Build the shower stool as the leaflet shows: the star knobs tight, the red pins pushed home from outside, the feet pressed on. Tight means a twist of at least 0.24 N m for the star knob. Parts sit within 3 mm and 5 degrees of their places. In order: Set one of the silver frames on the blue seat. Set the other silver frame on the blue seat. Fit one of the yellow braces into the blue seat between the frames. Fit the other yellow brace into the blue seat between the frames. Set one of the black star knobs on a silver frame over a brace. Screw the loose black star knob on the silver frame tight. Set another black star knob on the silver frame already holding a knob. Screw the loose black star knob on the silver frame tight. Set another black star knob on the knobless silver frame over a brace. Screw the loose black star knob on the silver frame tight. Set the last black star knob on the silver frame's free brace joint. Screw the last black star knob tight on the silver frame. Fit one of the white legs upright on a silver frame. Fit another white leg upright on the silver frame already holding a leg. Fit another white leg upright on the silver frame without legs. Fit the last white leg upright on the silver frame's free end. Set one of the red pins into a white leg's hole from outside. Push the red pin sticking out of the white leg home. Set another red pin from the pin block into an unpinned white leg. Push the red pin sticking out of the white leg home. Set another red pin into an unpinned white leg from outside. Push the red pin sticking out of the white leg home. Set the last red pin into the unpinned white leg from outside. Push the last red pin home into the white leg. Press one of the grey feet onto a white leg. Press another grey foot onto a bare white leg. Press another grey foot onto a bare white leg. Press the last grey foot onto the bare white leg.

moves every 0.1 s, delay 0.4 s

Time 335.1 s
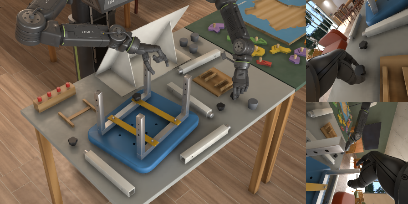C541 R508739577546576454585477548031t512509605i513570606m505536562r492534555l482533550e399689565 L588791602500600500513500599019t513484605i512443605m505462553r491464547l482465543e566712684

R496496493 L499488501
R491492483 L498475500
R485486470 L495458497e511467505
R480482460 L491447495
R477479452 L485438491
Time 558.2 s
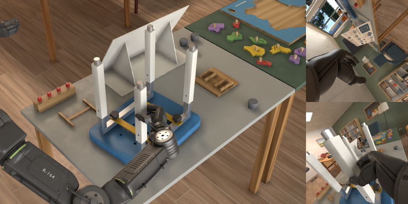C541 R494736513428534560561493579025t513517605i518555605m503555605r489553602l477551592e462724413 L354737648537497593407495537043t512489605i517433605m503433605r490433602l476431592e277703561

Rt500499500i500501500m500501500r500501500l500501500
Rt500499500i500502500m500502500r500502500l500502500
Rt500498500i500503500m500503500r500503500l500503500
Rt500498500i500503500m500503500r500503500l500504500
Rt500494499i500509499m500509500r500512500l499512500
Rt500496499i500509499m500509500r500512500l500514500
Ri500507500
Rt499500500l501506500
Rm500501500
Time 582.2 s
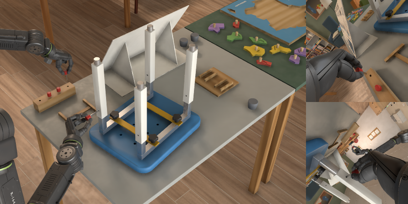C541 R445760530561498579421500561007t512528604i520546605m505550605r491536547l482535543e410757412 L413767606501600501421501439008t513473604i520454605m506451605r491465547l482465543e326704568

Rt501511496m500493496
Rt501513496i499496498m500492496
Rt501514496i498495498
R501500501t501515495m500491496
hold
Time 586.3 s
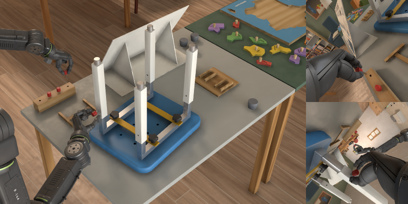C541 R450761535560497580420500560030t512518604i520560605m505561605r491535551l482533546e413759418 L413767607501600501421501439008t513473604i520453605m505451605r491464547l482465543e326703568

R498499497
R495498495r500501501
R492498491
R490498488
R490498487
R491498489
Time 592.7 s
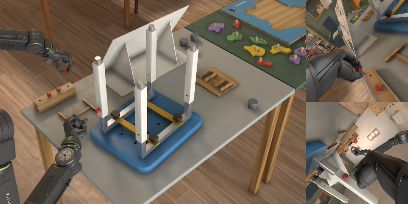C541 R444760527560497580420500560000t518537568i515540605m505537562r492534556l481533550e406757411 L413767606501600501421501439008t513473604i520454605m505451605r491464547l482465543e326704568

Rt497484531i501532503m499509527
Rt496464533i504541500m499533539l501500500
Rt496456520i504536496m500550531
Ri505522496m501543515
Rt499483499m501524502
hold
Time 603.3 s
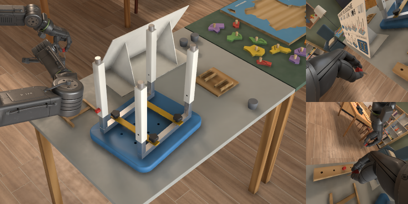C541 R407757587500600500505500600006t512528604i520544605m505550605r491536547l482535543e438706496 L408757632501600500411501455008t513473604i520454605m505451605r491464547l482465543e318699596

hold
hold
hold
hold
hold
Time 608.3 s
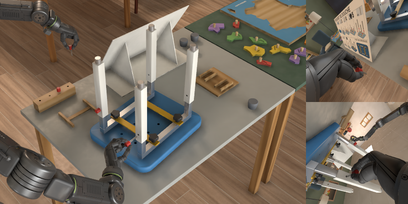C541 R481760500565501576426474563007t513528604i520544606m506550605r492536547l482535543e427709426 L415757636501600500407501465008t513473604i520454605m505451605r491464547l482465543e321700611

hold
R501499504500499500500
R504499507499498501500
R505499508
R504499507
R503499505
R503499505
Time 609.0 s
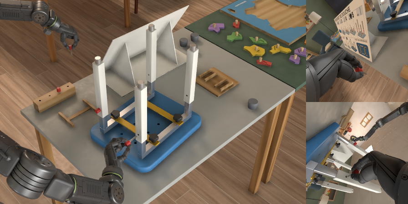C541 R481760500565501576426474563007t513528604i520544606m506550605r492536547l482535543e427709426 L415757636501600500407501465008t513473604i520454605m505451605r491464547l482465543e321700611

hold
hold
hold
hold
hold
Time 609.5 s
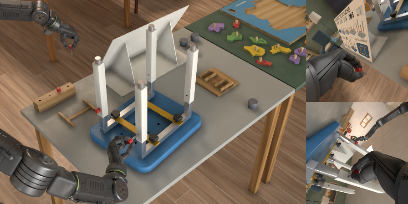C541 R483760503563502577426474562007t513528604i520544606m506549605r492536547l482535543e428710428 L415756636501600501406501465008t513473604i520454605m505451605r491464547l482465543e321700611

R501498503
R503499506
R505499508
R505499509
R505499508
R504499507
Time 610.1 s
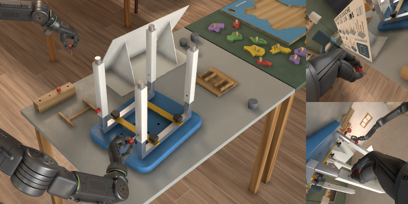C541 R483760503563502577426474562007t513528604i520544606m506549605r492536547l482535543e428710429 L415756636501600500406501465008t513473604i520454605m505451605r491464547l482465543e321700611

R503499505
hold
hold
hold
R499499500
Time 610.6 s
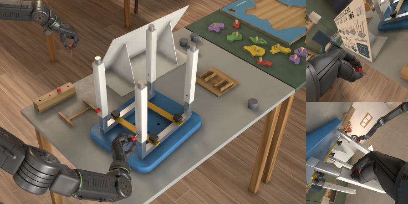C541 R485760506563502577426474562007t513528604i520544606m506549605r492536547l482535543e429712431 L415756636501600501407501465008t513473604i520454605m505451605r491464547l482465543e321700611

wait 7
Rt501514495i499496498m499492497
Rt500507498i499498499m500496498
Rt500499500i499500500m501500500
Ri500501500m500501500
Rt500498500i500501500m500501500
Rt500498500i500502500m500502500
Rt500497500i500504500m500503500
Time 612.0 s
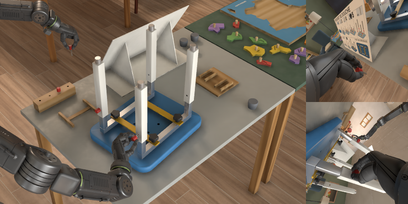C541 R486760506563502577426474562007t512527604i520544606m505550605r492536547l482535543e429712432 L415757636501600500407501465008t513473604i520454605m505451605r491464547l482465543e321700611

Rt500492500i500514500m500509500r500500502l500499503
Ri500514500r500498505
Rt500496500r500499503l501498503
Rr500499504l501499504
Rr500499504
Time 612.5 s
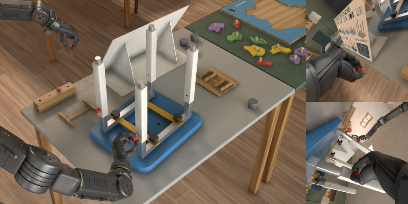C541 R486760506563502577426474562015t512523605i520548606m506554605r492536547l482535543e429712432 L415757636501600500407501465008t513473604i520454605m505451605r491464547l482465543e321700611

hold
Rl500500501
Rr500500501l500500501
R497498498
R494498495
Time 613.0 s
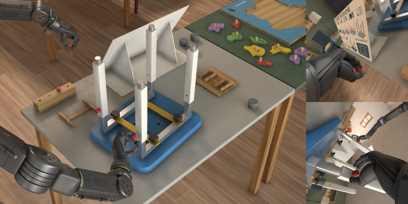C541 R486760506563502577426474562030t512518605i520561606m506561605r492534554l482533549e429712432 L415757636501600500407501465008t513473604i520454605m505451605r491464547l482465543e321700611

R491497491
R490497488
R489497488
R490498488
R492498492
hold
R498499498
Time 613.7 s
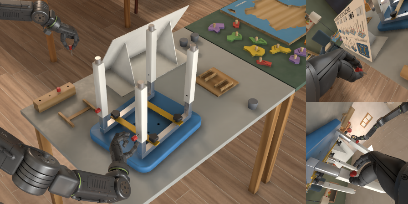C541 R484760504563502577426474562030t512518605i520561606m506561605r492534555l482533550e428711429 L415757636501600500406501465008t513473604i520454605m505451605r491464547l482465543e321700611

hold
hold
R499499500500500499500
hold
hold
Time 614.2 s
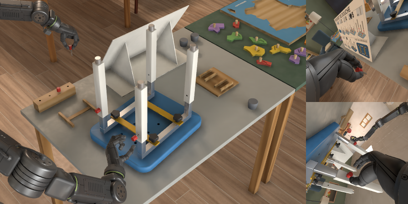C541 R482760501563502577426474562030t512518605i520561606m506561605r492534555l482533550e427709426 L415757636501600500407501465008t513473604i520454605m505451605r491464547l482465543e321700611

Rt501500500i500501500
Rt515507500i501511500m500505502r500500501
Rt536524492i502530496m500520503r500499515l500499506
Rt542541479i502545487m499549495r497523541l497508526
Rt528551466i501547476m498558481r494567538l489539536
Rt501549463i500527483m498539483r494583512l483565518
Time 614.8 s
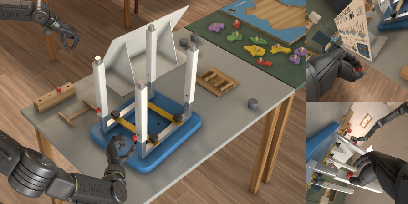C541 R482760501563502577425474562031t513518605i520561606m506561605r492534555l482533550e427709426 L415757636501600500407501465008t513473604i520454605m505451605r491464547l482465543e321700611

Rt488532476m499520485l487558498
Rt493513489i500502498l493533486
Rt495501500i497490509m499495504r500504497l500510492
Rt497488508i492465521m499461517r501481510l501496503
Rt489475512i492439521m500423503r504438508l506463512
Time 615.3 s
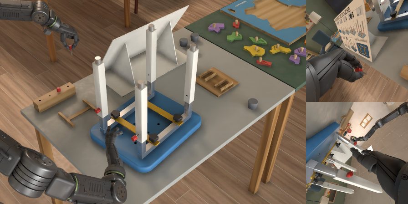C541 R482760501563502577425474562029t557578568i522616586m504622592r486604596l468581586e427709426 L415757636501600500407501465008t513473604i520454605m505451605r491464547l482465543e321700611

Rt480465507i496439510m502423470r506422477l513437494
Rt474463496i500457500m502453461r505443456l513444471
Rt481475496l515473467
Rt489487496i500496499m500497492l506496480
Ri500498499m500499495r500500496
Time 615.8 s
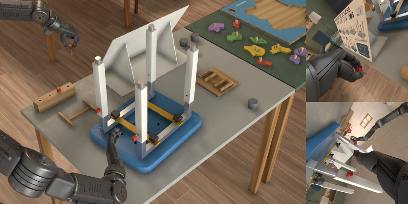C541 R482760501563502577425474562000t545575572i514585605m503584605r487590600l468588583e427709426 L415757636501600500407501465008t513473604i520454605m505451605r491464547l482465543e321700611

R499499501t499499499m500500496l501500496
R501499504t498498499i500498499l500500498
R504499507500500501500i500498499
R505499508t499499499i500497499
R505498507
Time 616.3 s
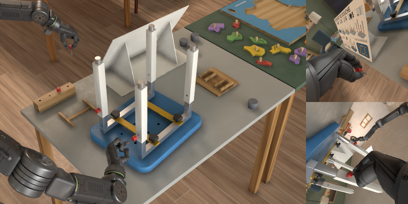C541 R482760501563502577425474562000t519539569i514542605m505536565r492534556l482533552e427709426 L415757636501600500406501465008t513473604i520454605m505451605r491464547l482465543e321700611

R504498507i500499500
R504498507
R505499507
R506499507
R506499508i500502501
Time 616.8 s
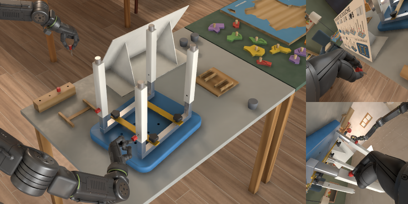C541 R484760503563502577426474562000t518537568i515538604m505537563r492534556l482533550e428710428 L415757636501600500407501465008t513473604i520454605m505451605r491464547l482465543e321700611

R505499508i499503501
R505499507i499504502
R504498507i499505502
R503498506
Ri499507502
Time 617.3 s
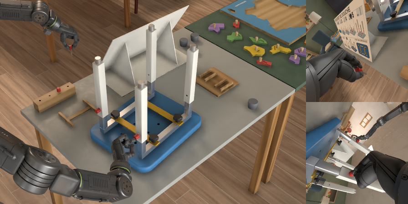C541 R486760506563502577426474561000t518537568i515537603m505537563r492534556l482533550e429712431 L415756636501600500406501465008t513473604i520454605m505451605r491464547l482465543e321700611

Ri499507502
Ri499506502
hold
Ri499507502
R500499502i499508503
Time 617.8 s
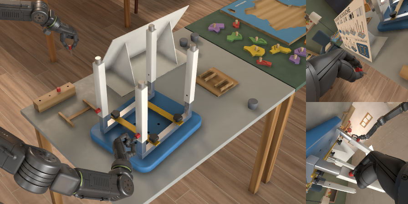C541 R487760506563503577426474562000t518537567i515537603m505537563r492534556l482533550e429712432 L415756636501600501406501465008t513473604i520454605m505451605r491464547l482465543e321700611

R496499498
R493499495i498509503
R490499492i498509503
R491498491i499504501
Ri500497499
Ri501495499
Ri501495499
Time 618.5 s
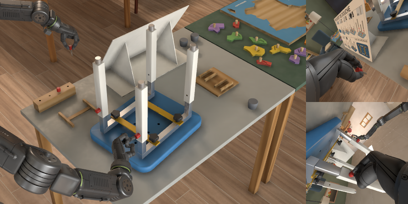C541 R486760506563503577426474562000t518537567i514544606m505537563r492534556l482533550e429712431 L415757636501600500407501464008t513473604i520454605m505451605r491464547l482465543e321700611

hold
hold
R490498494 L499492493501500497500
R480497490 L501483486502500494500
R466495499 L503472476504500490500
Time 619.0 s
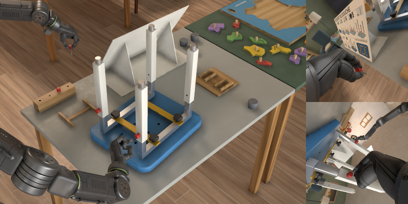C541 R484760504563502577426474562000t518537567i514541605m505537563r492534556l482533550e428710429 L415757636501600500407501465008t513473604i520454605m505451605r491464547l482465543e321700611

R455492514 L505463469505499487500
R449490530 L506457463506499485500
R447489538 L506454461506499483500
R446489542 L507454459506499483500t500490497i499504498
R446489542 L507453459506499482500t500489497m499508497
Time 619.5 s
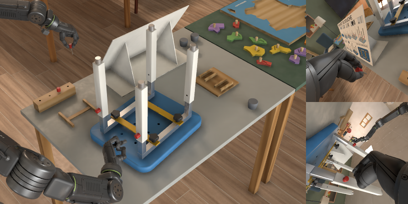C541 R477759502564502577426474562000t518537567i515540605m505537563r492534556l482533550e427708425 L416751631508600504407509464008t513473604i520454605m505451605r491464547l482465543e318698612

R448489541 L507453459506499483500t500487496i499505498e500500500
R452490538 L507453460506500483500e504499499
R461491531 L507455461506500483500e507499498
R471493522 L506460465505500485500i499504499
R483496512 L505468472504499488500
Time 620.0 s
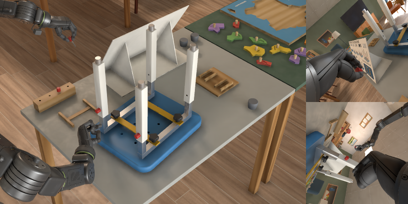C541 R457755516564502577426474562000t518537567i515541605m505537563r492534556l482533550e425705421 L420733617529595513412532465008t513473604i520454604m505451605r491464547l482465543e312696614

R491498505 L503477480503500491500
L502487488t500493498i499502499m501506497
L500494495
L499498499500500499500m500507497
L498499500t500492498
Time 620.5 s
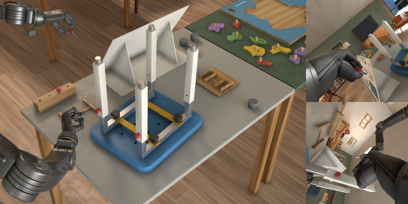C541 R442752528564502577426474562000t518537567i515541605m505537563r492534556l482533550e425708422 L425714600550584521423555468007t513472604i520455605m504451606r491464547l482465543e314696614

hold
hold
hold
B500501500
B504508500
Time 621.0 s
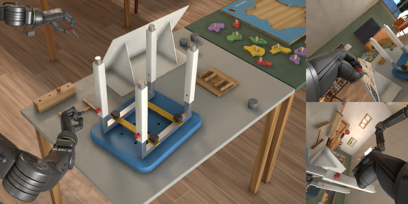C541 R442752528563502577426474562000t518537567i515541605m505537563r492534556l482533550e425708422 L425712598553582522424557469008t513473604i520454605m505451605r491464547l482465543e315696613

B511521501
B518535502
B522545502
B525549502
B524547502
B520540502
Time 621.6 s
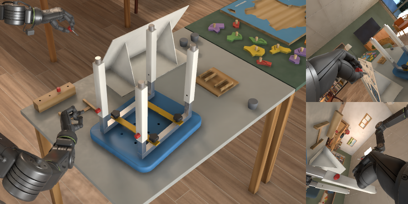C541 R441752531563502577426473561000t518537567i515540605m505537563r492534556l482533550e424708427 L424711601553582523424558469008t513473604i520455605m504451605r491464547l482465543e314696617

B513527501
R500499496 B506513500
B502504498
B502504493
B504509486
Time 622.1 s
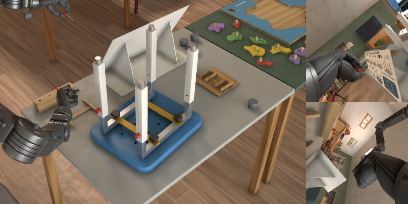C541 R432752560563503578425474561000t518537567i515540605m505537563r492534556l482533550e417708453 L415712630553582522425557468008t513473604i520455605m504451605r491464547l482465543e305696643

B506515479
B508520474
B510524468
B511528462
B513532456
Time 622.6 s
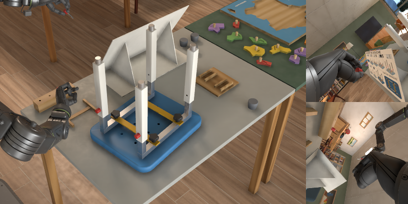C541 R432752561564502577427473562000t518537567i515540605m505537563r492534556l482533550e414708456 L416711631553582522424558470008t513473604i520455605m504451605r491464547l482465543e306696648

B515536451
B517539446
B519542442
B521545437
B522549433
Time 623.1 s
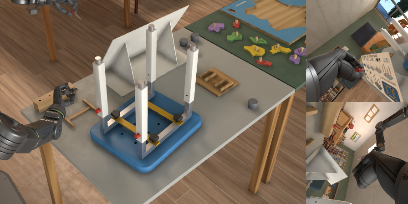C541 R431752559573502568435474571000t518537567i515540605m505537563r492534556l482533550e400708456 L424712630556582515421557479008t513473604i520455605m504451605r491464547l482465543e317696660

B523552429
B524554425
B526555422
B527557420
B528559417
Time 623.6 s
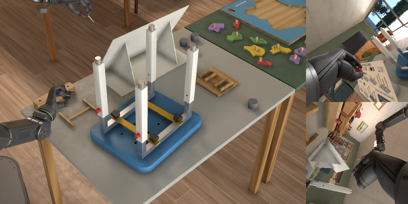C541 R429752555585502552450474582000t518537567i515540605m505537563r492534556l482533550e376708461 L436712627557582503418557495008t513473604i520455605m504451605r491464547l482465543e340696679

B528561415
B529562414
B529562413
B530563412
B530563412
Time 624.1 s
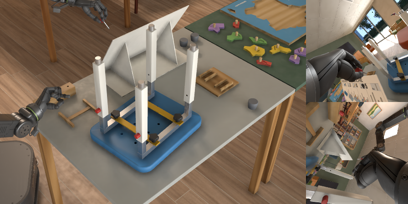C541 R425752550597502523478474594000t518537567i515540605m505537563r492534556l482533550e348708475 L454712616556582485421557521008t513473604i520455605m504451605r491464547l482465543e375696694

Lt499491497i500501500 B529562413
B529561414
B529561415
B528561416
B527559418
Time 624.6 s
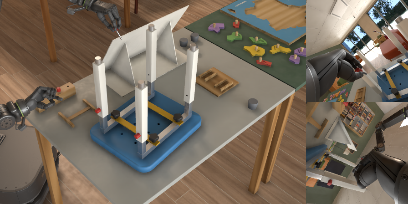C541 R419752546600502491509474596000t518537567i515540605m505537563r492534556l482533550e322708500 L467712599548582468432558545008t513473604i520455605m504451605r491464547l482465543e417696699

B526557420
B525554423
B524552427
B523550431
B521548435
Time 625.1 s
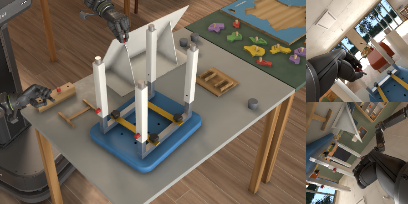C541 R412752545592502461538474589000t518537567i515540605m505537563r492534556l482533550e306708531 L475712580536582455449557564008t512473604i520454605m504451606r491464547l482465543e458696690

B520545439
B518541443
B516537448
Lt500492498i499502499m500508496 B514533453
B513530459
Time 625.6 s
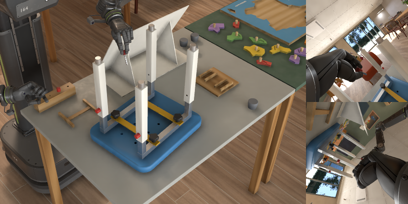C541 R406752545578502438560474575000t518537567i515541605m505537563r492534556l482533550e300708559 L476712563523582447467557575008t512473604i520454605m504451606r491464547l482465543e489696673

B511526465
B509522471
B507517476
B505513482
B503508488
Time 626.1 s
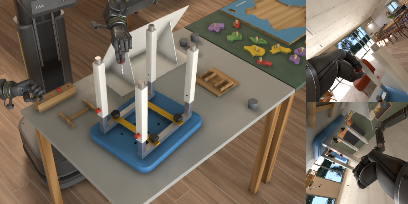C541 R402752546566502425573474563000t518537567i515540605m505537563r492534556l482533550e300708580 L474712550513582444482557580008t512473604i520454605m504451605r491464547l482465543e507696656

B501504495
hold
hold
hold
hold
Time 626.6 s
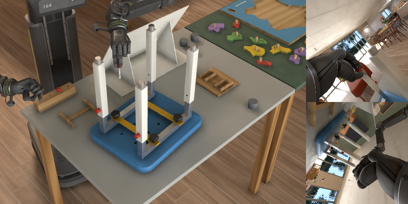C541 R401752546559502419578474557000t518537567i515541605m505537563r492534556l482533550e302708589 L473712545508582443488557581008t512473604i520454605m504451605r491464547l482465543e514696648

L508495509497500499500
L517489517493501497500
L529482529489501494500
L537477538485502493500
L543474544483501492500t500489497e524500562
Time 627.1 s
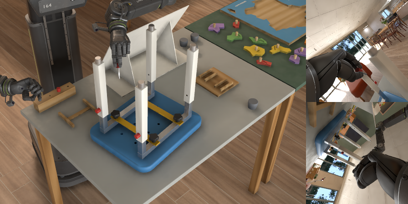C541 R400752547559502419578474557000t518537567i515541605m505537563r492534556l482533550e302708589 L472712545508582443488557581008t512473604i520454605m504451605r491464547l482465543e514696648

L546472546482502491500t500488496i500503499m500509495
L547472546482502491500t500487495i499504499
L547472546481502490500
L547473546481502491500
L548474546482501491500
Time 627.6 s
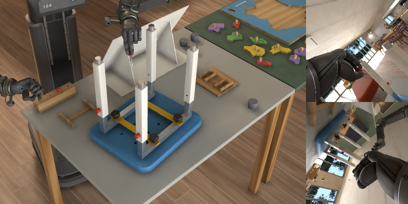C541 R400752547559502419578474557000t518537567i515540605m505537563r492534556l482533550e302708589 L484704556513571431495570571008t512473604i520454605m504451605r491464547l482465543e522697665

L550482545485501496500
L550493542489501501500e493489556
L545509532496501510500e493489542
L538522522503500516500
L529531512508500520500
